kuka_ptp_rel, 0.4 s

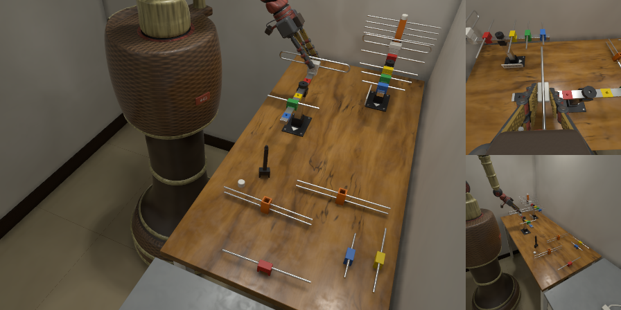R joints -65 -2 65 103 59 -30 -18, 344 385 202, 59 23 -78, 36 -93 0, 25. Torso joints 375. Base. Camera 1010 -637 851, -53 51 -68, 69 72 0

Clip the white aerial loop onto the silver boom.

PTP_REL {A1 0.16, A2 0.83, A3 0.85, A4 -0.82, A5 -0.81, A6 0.05, A7 0.80}
GRIP(14.2)
